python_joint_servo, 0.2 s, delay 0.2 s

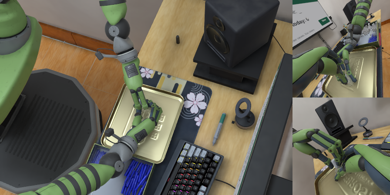R joints 25 76 39 93 46 22 -74, 595 105 23, -42 77 -48, 83 54 13, 25, tips 15 23 147, 23 62 144, 5 64 144. L joints 37 45 42 124 3 -13 -72, 594 110 63, 22 -19 -96, -63 72 -28, 25, tips 15 -21 147, 23 -61 144, 6 -61 144. Torso joints 413. Camera 939 -325 1309, -24 33 -91, 92 38 -11
right.servo_j([0.432, 1.328, 0.674, 1.630, 0.797, 0.381, -1.293])
right.gripper.move(0.025)
right.move_thumb(0.015, 0.023, 0.147)
right.move_index(0.023, 0.062, 0.144)
right.move_middle(0.005, 0.064, 0.144)
left.servo_j([0.652, 0.791, 0.725, 2.172, 0.045, -0.226, -1.254])
left.gripper.move(0.025)
left.move_thumb(0.015, -0.021, 0.147)
left.move_index(0.023, -0.061, 0.144)
left.move_middle(0.006, -0.061, 0.144)
torso.move(0.413)

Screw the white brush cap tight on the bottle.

right.servo_j([0.432, 1.330, 0.673, 1.630, 0.796, 0.380, -1.294])
right.gripper.move(0.011)
right.move_thumb(0.016, 0.035, 0.147)
right.move_index(0.022, 0.055, 0.142)
right.move_middle(0.006, 0.057, 0.142)
left.servo_j([0.317, 0.844, 0.649, 2.298, 0.662, -1.142, -0.994])
left.move_middle(0.006, -0.062, 0.144)
